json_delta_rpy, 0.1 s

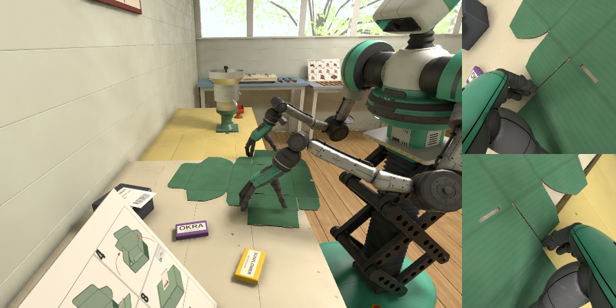R 422 -312 16, -24 -10 -97, 97 -9 -23, 96, tips 15 -12 123, 18 104 125, 4 106 125, -13 107 122, -28 104 102. L 554 73 19, -4 15 -99, -91 41 10, 96, tips 15 12 123, 18 -106 124, 4 -107 125, -12 -107 122, -28 -104 102. Base. Camera 797 695 470, -21 -90 -40, -97 23 -1

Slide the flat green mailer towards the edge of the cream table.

{"left": {"position": {"x": -12.1, "y": 6.2, "z": 0.0}, "rotation": {"roll": 0.0, "pitch": 0.2, "yaw": 1.3}}}
